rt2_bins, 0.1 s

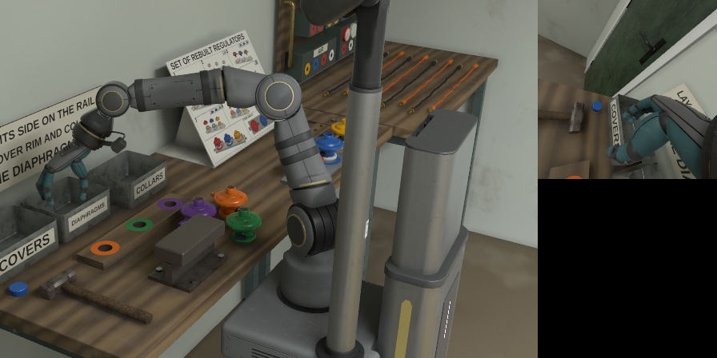R 508 208 164, 0 0 -100, 67 74 0, 47, tips 12 9 104, 20 69 106, 6 69 105. Base. Camera -408 1259 850, 38 -82 -42, -90 -43 4

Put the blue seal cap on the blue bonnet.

0 134 146 128 128 128 137 105 128 128 128 128 128 128 128 128 128 128 128 128
